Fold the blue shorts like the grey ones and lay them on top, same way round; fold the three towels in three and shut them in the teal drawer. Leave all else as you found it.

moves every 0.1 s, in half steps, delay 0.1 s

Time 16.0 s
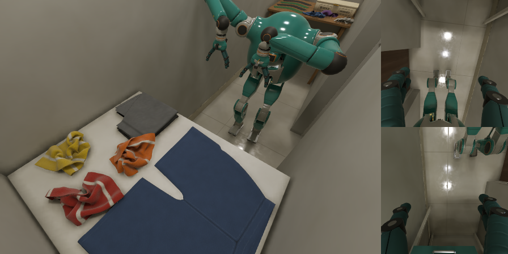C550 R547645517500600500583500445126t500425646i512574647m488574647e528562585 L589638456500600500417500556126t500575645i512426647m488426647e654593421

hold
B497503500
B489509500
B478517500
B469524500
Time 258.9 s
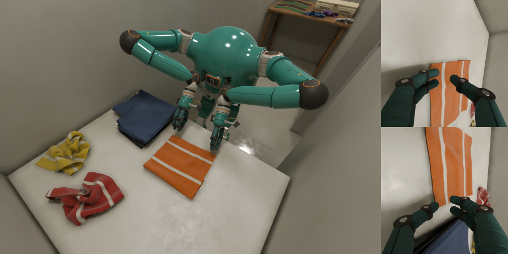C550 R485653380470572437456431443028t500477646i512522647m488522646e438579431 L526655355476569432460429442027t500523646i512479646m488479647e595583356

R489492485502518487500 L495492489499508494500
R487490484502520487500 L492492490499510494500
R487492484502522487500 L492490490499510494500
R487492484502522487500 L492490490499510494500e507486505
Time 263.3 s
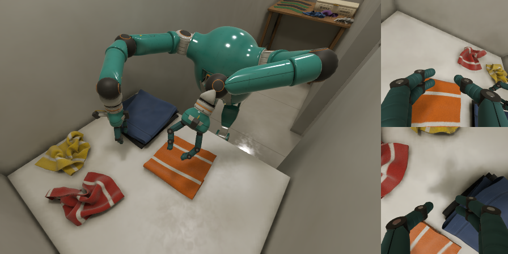C550 R425645363494600495491505600042t500470646i512529647m488529646e427587440 L488617324450571451416473547036t500527645i512474646m488474647e590563364

R467502506501524496500 L480482491493512495500
R468502507501522496500 L480482491495512497500
R470502509501522496500 L480482491496512495500
R470500509501522496500 L482482490495512497500
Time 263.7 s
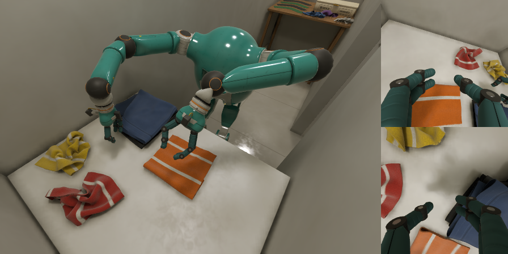C550 R418645364497600496510504599042t500470646i512529647m488529646e427588440 L483613322448571453420478556036t500527645i512474646m488474647e587563364

R471500507501520496500 L484484491495510497500
R483500503501512498500 L491492496497506498500
hold
hold
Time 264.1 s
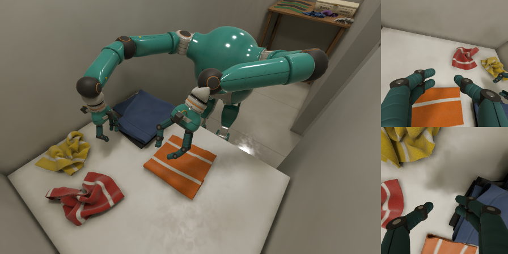C550 R413645365499600497522503598042t500470646i512529647m488529646e427589440 L480610321446571454423482561036t500527645i512474646m488474647e585563364

hold
B501500500
B509500501
B522501503
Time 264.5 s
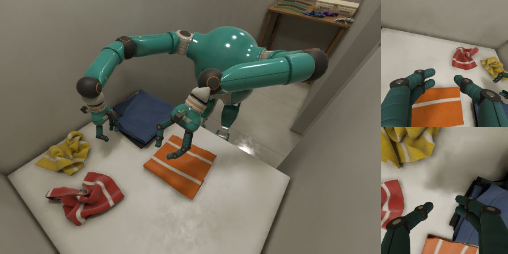C550 R413645365499600497521503598042t500470646i512529647m488529646e426589438 L480609320446571454423482561036t500527645i512474646m488474647e585563362

L497504493 B537501505
R497508493 B548502507
B554502507
B556502507
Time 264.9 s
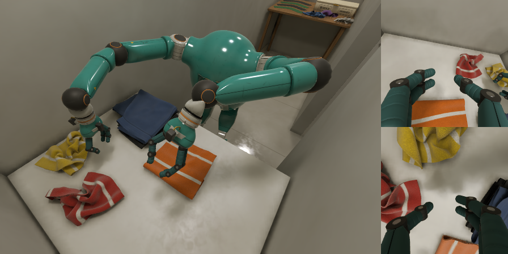C550 R407645344499600497520503598042t500470646i512529647m488529646e418589419 L475610301447571453422482560036t500527645i512474646m488474647e579563346

B551502507
B542501506
B529501504
B514501502
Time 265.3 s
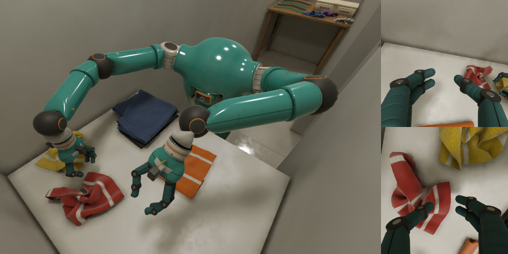C550 R401646323499600497518503598042t500470646i512529647m488529646e411589399 L469611281448571453421481558036t500527645i512474646m488474647e573563329

hold
hold
hold
hold
